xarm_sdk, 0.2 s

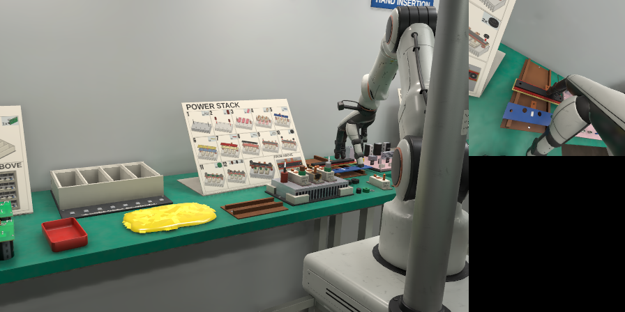R 675 -421 61, -6 -4 -100, 95 -32 -4, 136, tips 22 -15 175, 33 149 177, 9 148 178, -14 57 94, -30 56 85. Base. Camera -399 670 398, 85 -48 -22, -49 -87 2
arm.set_servo_cartesian([675.0, -421.1, 60.8, -177.5, 3.4, 71.5])
arm.set_gripper_position(850)
arm.move_thumb(21.7, -15.2, 175.4)
arm.move_index(33.4, 148.5, 176.9)
arm.move_middle(9.0, 147.5, 177.7)
arm.move_ring(-14.1, 57.3, 93.9)
arm.move_little(-30.3, 55.7, 84.7)
base.move(0.0, 0.0, 0.0)

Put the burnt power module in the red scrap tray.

arm.set_servo_cartesian([675.0, -420.9, 61.2, -177.5, 3.4, 71.5])
arm.move_thumb(21.7, -13.0, 176.1)
arm.move_index(33.6, 146.2, 177.3)
arm.move_middle(9.0, 147.7, 177.8)
arm.move_ring(-14.3, 57.4, 93.3)
arm.move_little(-30.5, 55.6, 84.6)
base.move(-0.1, 0.2, 0.0)
